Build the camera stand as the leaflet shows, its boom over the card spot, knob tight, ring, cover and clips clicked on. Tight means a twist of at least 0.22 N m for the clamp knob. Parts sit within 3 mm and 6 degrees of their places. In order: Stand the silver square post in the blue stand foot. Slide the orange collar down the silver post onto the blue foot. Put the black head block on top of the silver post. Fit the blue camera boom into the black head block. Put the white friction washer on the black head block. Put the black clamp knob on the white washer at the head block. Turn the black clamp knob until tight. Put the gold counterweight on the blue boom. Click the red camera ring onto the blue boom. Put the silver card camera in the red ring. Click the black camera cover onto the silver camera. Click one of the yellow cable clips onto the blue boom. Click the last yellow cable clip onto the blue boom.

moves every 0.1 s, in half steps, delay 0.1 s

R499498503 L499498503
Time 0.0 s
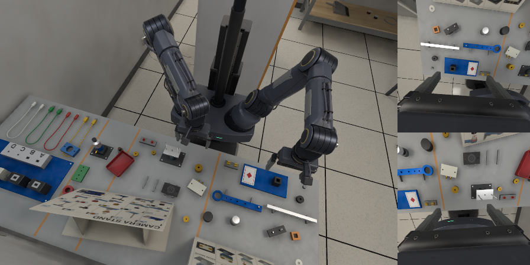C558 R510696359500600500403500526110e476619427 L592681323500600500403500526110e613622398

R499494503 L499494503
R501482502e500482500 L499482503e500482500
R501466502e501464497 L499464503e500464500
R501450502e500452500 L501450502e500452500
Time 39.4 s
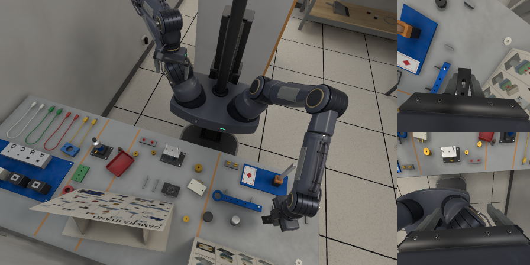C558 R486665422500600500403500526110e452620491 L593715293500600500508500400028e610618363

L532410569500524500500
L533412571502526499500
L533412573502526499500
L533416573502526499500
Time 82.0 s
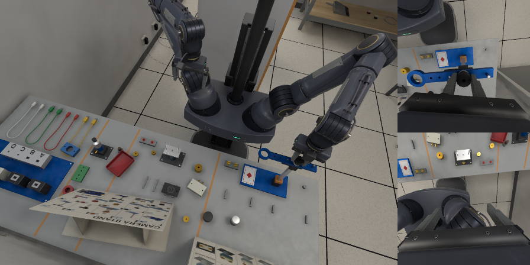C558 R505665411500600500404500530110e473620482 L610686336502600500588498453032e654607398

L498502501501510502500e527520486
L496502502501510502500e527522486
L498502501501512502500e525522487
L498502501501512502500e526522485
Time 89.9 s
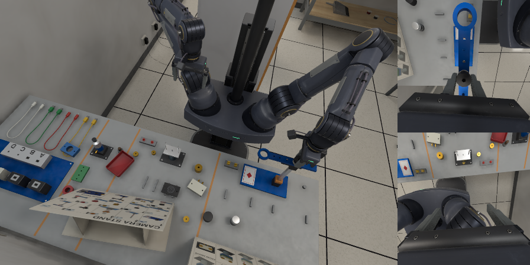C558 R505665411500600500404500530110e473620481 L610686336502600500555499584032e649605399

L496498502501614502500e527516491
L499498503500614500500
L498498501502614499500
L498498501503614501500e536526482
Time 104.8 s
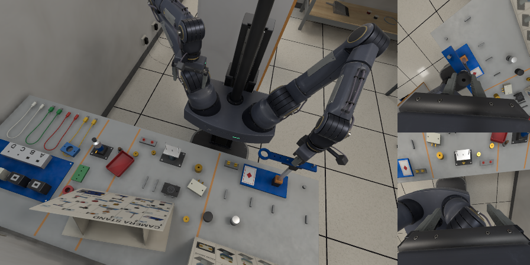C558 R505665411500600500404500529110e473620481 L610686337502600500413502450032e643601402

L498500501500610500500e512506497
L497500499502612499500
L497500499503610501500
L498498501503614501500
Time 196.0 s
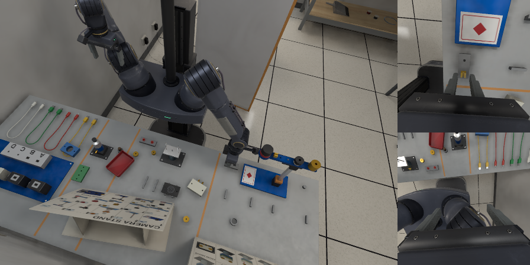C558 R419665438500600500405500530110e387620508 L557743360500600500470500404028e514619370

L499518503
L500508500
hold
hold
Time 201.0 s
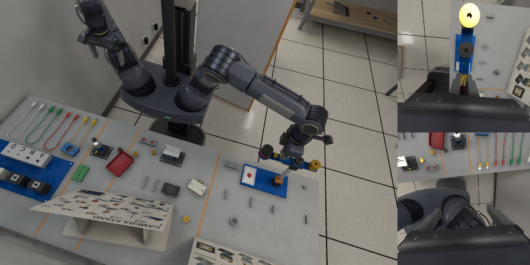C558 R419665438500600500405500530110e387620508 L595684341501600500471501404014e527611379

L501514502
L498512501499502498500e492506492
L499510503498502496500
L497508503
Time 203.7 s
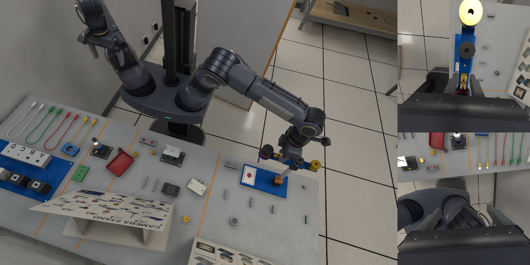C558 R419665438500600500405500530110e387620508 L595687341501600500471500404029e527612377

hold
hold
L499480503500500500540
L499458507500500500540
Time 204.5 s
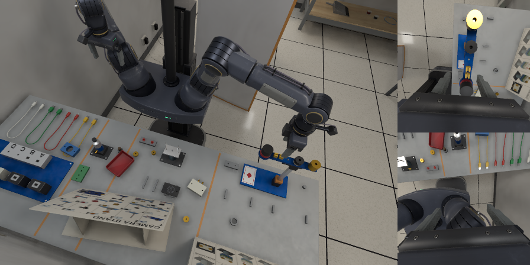C558 R419665438500600500405500530110e387620508 L595673346501600500471500404070e527608383

L488440573e477470553
L491452565
L492466551
L494478533
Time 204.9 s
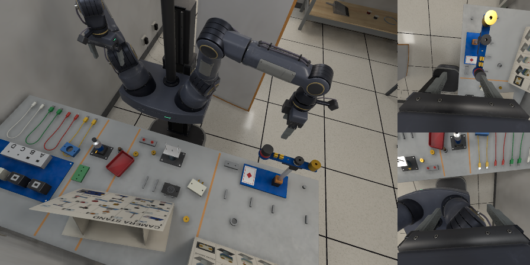C558 R419665438500600500405500530110e387619508 L592661360501600499471500404080e522601394

L496488517
hold
hold
hold
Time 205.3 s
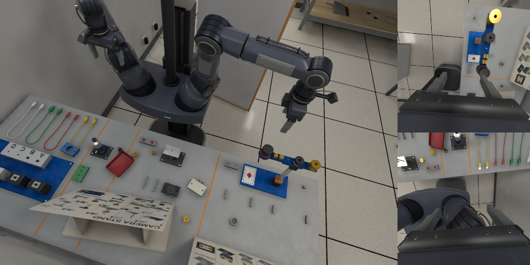C558 R419665438500600500405500530110e387620508 L592659363501600500471500404080e521600397

hold
hold
hold
hold
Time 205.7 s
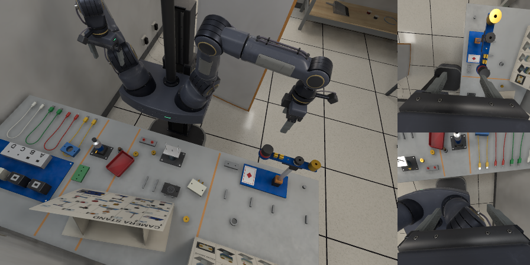C558 R419665438500600500405500530110e387620508 L592659363501600500471500404080e521600397

hold
hold
hold
hold
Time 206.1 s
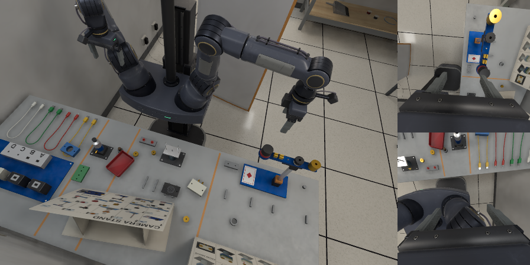C558 R419665438500600500405500530110e387620508 L592659363501600500471500404080e521600397

done
